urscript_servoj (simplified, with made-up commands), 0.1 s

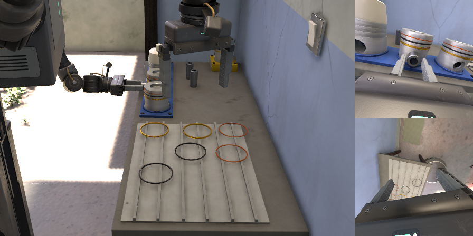R joints 149 52 -137 120 -77 30 -138, 418 -402 409, 0 0 -100, -97 -26 0, 110. L joints -15 53 -53 80 61 22 -119, 387 472 33, 98 -18 -1, -18 -98 -1, 41. Torso joints 830. Base. Camera 259 -1056 700, 16 87 -47, 98 -18 2
right: servoj([2.6004, 0.9013, -2.3826, 2.0987, -1.3491, 0.5272, -2.4013])
right: rq_move(0)
left: servoj([-0.2556, 0.9217, -0.9300, 1.3908, 1.0719, 0.3797, -2.0730])
left: rq_move(160)
set_torso([0.830])
set_base([0.000, 0.000, 0.0000])

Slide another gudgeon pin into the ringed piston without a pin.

left: servoj([-0.2558, 0.9220, -0.9304, 1.3917, 1.0718, 0.3791, -2.0738])
left: rq_move(213)
set_base([0.000, 0.000, -0.0003])
